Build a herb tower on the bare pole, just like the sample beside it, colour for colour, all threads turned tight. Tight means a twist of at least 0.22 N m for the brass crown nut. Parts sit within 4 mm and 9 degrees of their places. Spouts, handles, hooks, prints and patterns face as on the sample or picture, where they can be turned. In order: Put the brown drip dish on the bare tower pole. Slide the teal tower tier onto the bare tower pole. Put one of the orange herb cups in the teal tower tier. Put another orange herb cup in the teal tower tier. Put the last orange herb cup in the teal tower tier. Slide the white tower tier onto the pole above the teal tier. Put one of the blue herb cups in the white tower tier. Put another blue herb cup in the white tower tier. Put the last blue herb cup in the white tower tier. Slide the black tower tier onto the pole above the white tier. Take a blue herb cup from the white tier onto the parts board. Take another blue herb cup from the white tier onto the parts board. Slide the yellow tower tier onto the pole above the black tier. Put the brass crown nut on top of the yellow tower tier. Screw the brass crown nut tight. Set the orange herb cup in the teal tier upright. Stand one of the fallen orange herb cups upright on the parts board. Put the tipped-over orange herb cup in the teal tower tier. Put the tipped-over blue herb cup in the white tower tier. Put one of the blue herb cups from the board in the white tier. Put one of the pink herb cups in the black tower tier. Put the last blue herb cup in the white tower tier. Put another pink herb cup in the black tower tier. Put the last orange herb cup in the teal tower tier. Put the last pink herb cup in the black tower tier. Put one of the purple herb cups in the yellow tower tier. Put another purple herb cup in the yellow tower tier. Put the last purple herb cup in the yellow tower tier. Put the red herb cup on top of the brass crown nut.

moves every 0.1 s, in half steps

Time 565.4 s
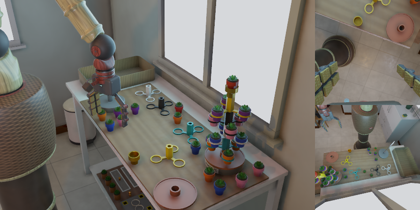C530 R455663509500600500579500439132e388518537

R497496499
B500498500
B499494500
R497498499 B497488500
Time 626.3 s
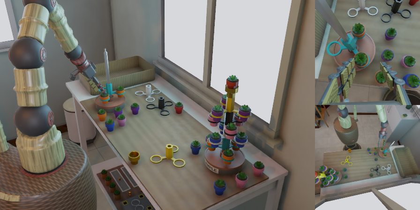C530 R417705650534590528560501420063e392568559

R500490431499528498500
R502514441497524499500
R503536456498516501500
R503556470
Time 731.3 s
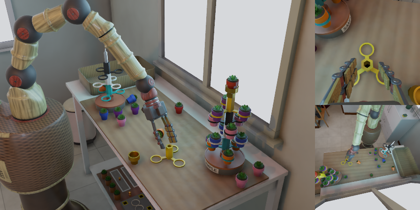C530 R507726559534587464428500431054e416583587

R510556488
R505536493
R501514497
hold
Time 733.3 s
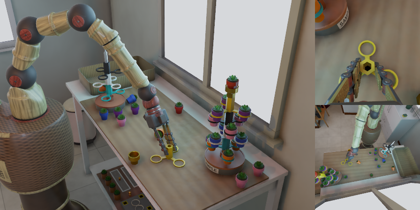C530 R509732558535587464428500431029e420590585

R491436513
R484416526
R476398550500498500500
R465398573
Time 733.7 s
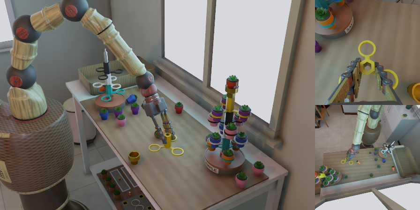C530 R506717563535587465428501430029e412579589

R456408593498496501500
R452418602
R445426605501496502500
R442428604
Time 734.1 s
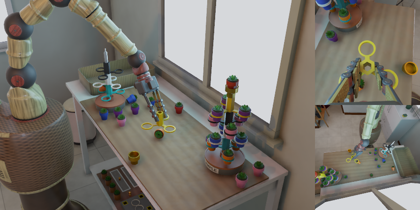C530 R497701583536586465430500429029e398567597

R439428603501498502500
R437430602
R435432603501498502500
R432432602
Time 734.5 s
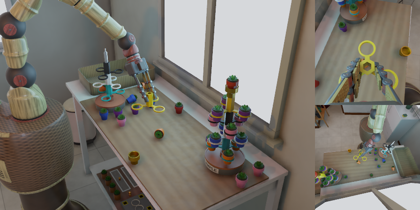C530 R484687603536586465431500428029e383559603

R431432601
R431432601
R431432601
R429432600501498502500
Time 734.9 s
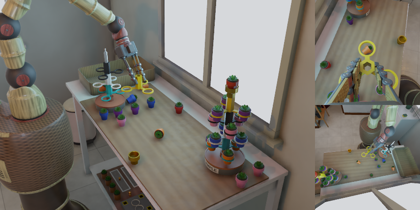C530 R471674623537586465431500428029e370554605

R428430598
R427428596501498502500
R426428594501498502500
R425428593
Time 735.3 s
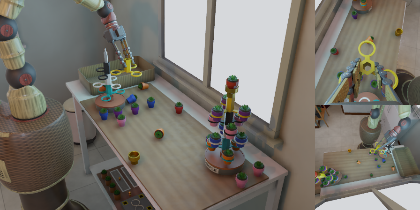C530 R456660643537586466432500426029e361551605

R423424589501498502500
R422422585501496502500
R418424583
R417430581501496502500
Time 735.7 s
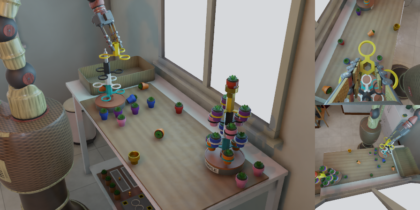C530 R440645660538587467434500425029e355549605

R423446578
R433464573
R453486554
R473500536500498500500
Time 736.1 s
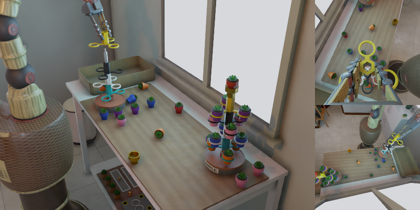C530 R426638675538587467435500424029e353549608

R486502513
hold
R500496496
hold
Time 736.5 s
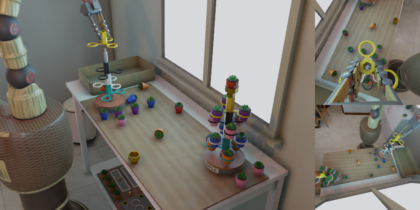C530 R424638677538587468436500423029e353549609

hold
hold
hold
R502498495
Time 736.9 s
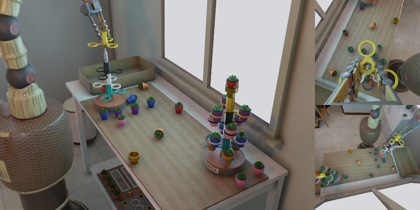C530 R425638677538587468436500423029e353549609

hold
hold
hold
R501508497501500502500
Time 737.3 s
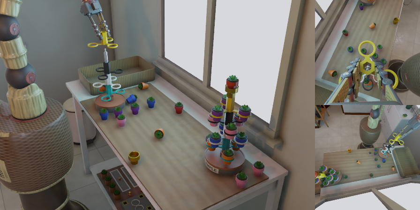C530 R425639677538587468436500423029e353549609

R500520496
R500534496501500502500
R498538496503500501500
R498540496
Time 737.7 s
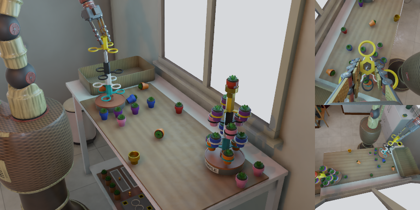C530 R425646677537587468436500424029e354550611

R501540497
R500544496
R501548497
R499554498e514506524
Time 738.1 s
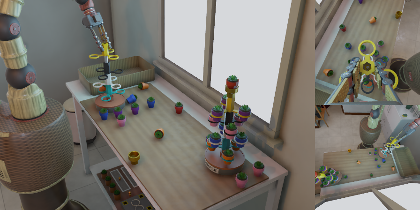C530 R425656677537587469436500423029e356551613

R499556498e516508528
R499544498e513506522
R499528498e510508515
Re504504509
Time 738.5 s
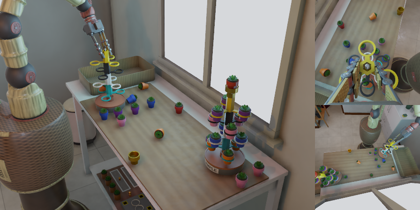C530 R425664676537587469436500424029e358553617

R497500499
hold
hold
R499496498
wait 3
R499498498500500500519
hold
hold
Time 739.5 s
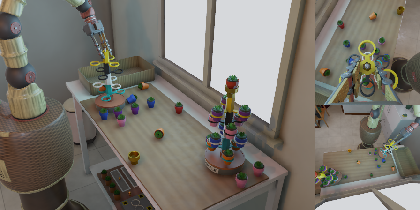C530 R425665676537588469436500423029e358553617

hold
R501496497
hold
hold
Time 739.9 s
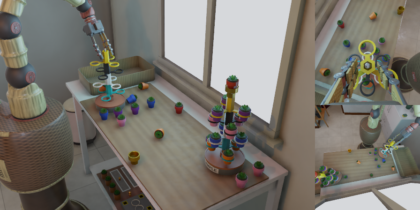C530 R425665677537587469436500423048e358553617

hold
hold
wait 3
R500496496
R499496494
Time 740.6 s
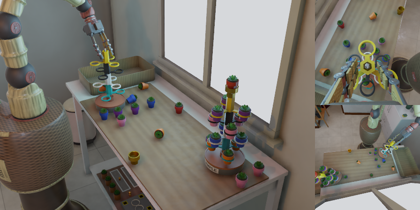C530 R425664677537587469436500423048e358553617

hold
hold
hold
R502484499501500502500
R505468496
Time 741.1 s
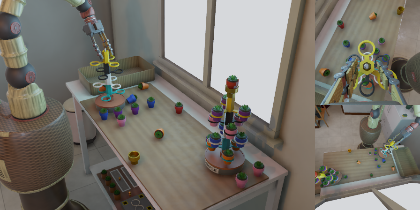C530 R425664676537588469436500423048e357552616

R522454482504496503500
R545448465504494505500
R576454442506490508500
R597468426507488510523
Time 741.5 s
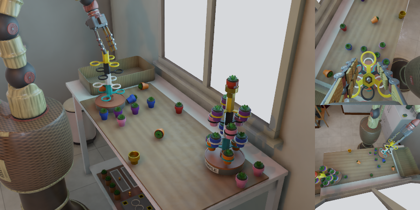C530 R433655671535590473439500421048e357550610

R603490414508482512500
R598508409508478512500
R587530404508474512500
R576544400507470510500
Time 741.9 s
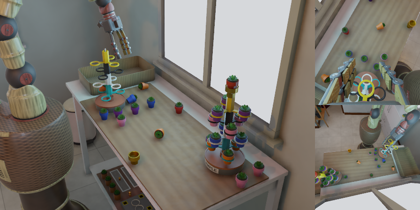C530 R453656653529594483451500413063e359549603

R566556398505466511500
R558562400505464511500
R552570401503464512500
R547574401503464510500
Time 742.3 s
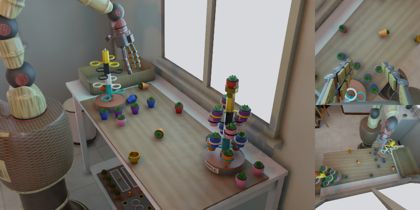C530 R466669633524597494474500404071e367551600

R543578401501464511500
R538578401501462511500
R533578399499462512500
R528576397499460512500
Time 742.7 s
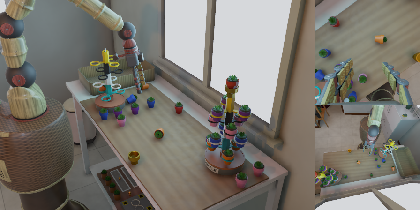C530 R475684613516599500500500400071e381555597

R518576395498460510500
R511572395497460508500
R500568391495460509500
R490562389495458509500
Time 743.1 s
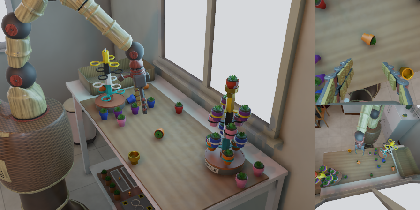C530 R479699592508600503528501404071e394562590

R476556387495458507500
R464550386495458507500
R455548386494460505500
R454550389495462504500
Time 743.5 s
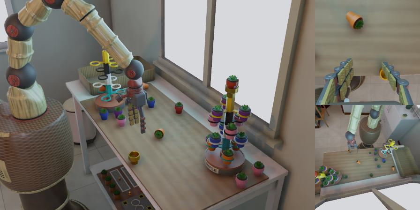C530 R474711568502600502554501416071e400567580

R463552398495468504500
R476548411495476503500
R488538439496486502500
R494526465496492502500
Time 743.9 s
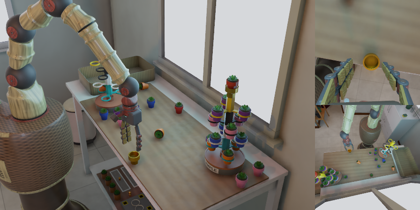C530 R469721550500600501568501427071e404572570

R499512485
hold
hold
hold
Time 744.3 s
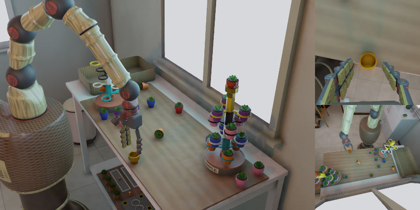C530 R469723548499600500569500428071e406573569

hold
hold
R496496502
R495496503
hold
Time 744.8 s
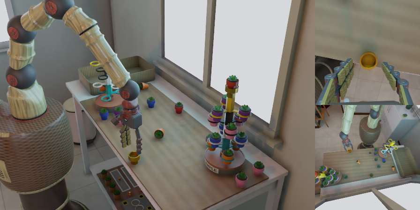C530 R469722548499600499569500428071e405573570

hold
hold
R501506497
R503516496501500497500
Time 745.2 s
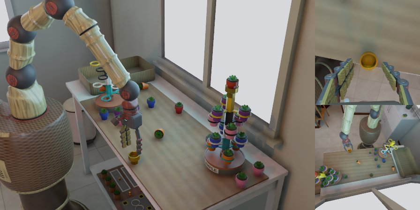C530 R469724548499600499569500428071e406574569

R503532496
R501542497502500499493
R498538501
R498524501
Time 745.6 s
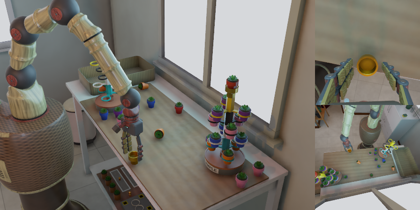C530 R470732548500600501569501428069e410578567

R498508501499500498500
R497500499
hold
R497496499500500500480
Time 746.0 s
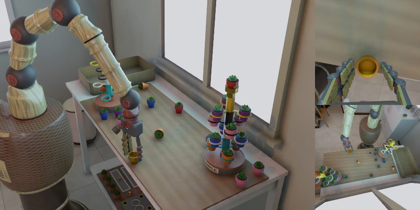C530 R470732548500600500569500428064e411579567

hold
hold
hold
hold
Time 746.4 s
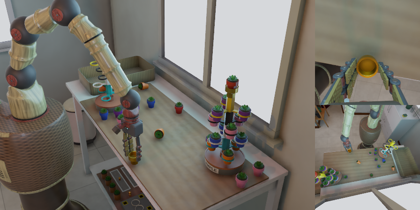C530 R470732548500600500569500428051e411579567

hold
R497498499500500500492
hold
hold
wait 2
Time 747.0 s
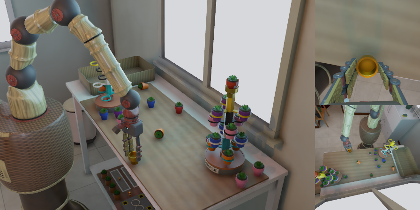C530 R470732548500600500570500428050e411579567

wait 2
R496486502
R495470507500498500500
R494444523499494498500
R491426545500488500500
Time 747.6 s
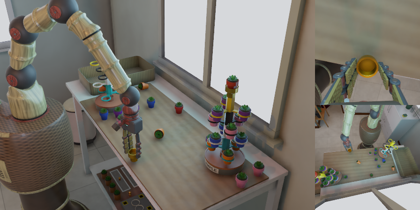C530 R469728550500600500571500429050e408576569

R484418572500480500500
R481420594503474501500
R480426605502470499500
R481430607503468501500
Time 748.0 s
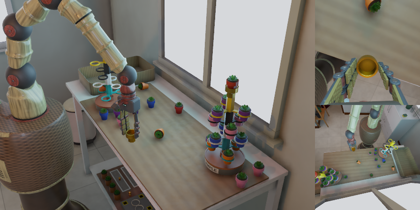C530 R466712567501600500581499442050e397565580

R480434608501466502500
R480434608501462502500
R480432608503460501500
R480430608503460501500
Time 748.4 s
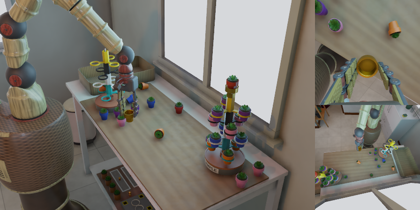C530 R462699589501600499594499465050e386558590

R480430605503460501500
R482432605503458501500
R481432603503456501500
R480432604503456501500
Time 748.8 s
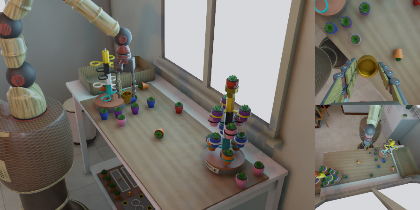C530 R459686610501600500600499493050e376554596

R477428603503458501500
R472426601503458501500
R466424599503460501500
R461422597501460502500
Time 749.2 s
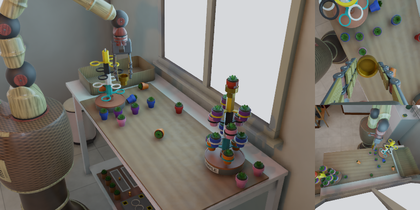C530 R453672631500600500598500522050e368551599

R456420593501462502500
R451420591503464501500
R445418587503466501500
R437418585503468501500
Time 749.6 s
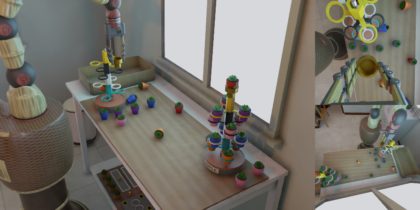C530 R443656649500600500589500546050e360548600

R432422585501470502500
R434432588501472502500
R443448588501478502500
R451470582503484501500
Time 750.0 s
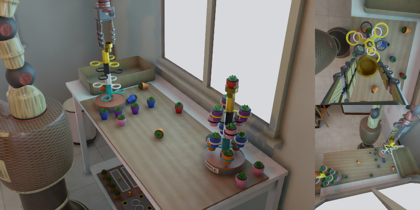C530 R430643667501600499579500562050e355547600

R467488561
R480498537503496501500
R494500514
hold
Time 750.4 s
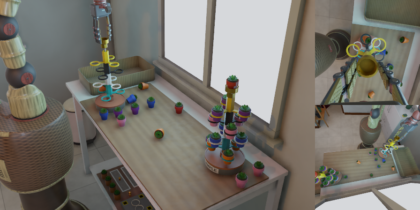C530 R425642676500600500576500565050e355547602

R502498499501500502500
hold
hold
hold
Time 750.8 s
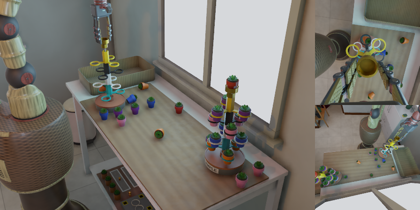C530 R425643676500600500576500565050e356547603

hold
R499496494
R501496493
hold
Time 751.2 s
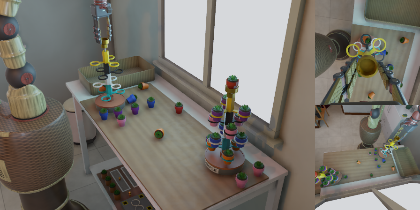C530 R425643676500600501576500565050e356547603

hold
R499496498
hold
R501498497
R502500495499500498500
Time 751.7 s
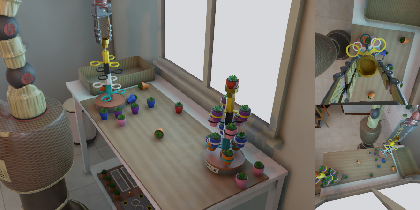C530 R426643676500600500576500565050e356547603

R502502495
R500504496
R501504497
R501504497
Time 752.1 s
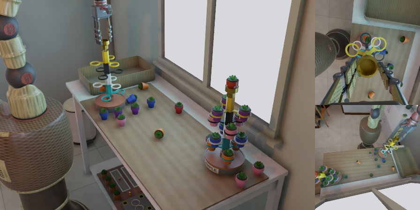C530 R426644676500600500576500565050e356547603

R499504498
R498504496
R498502496
hold
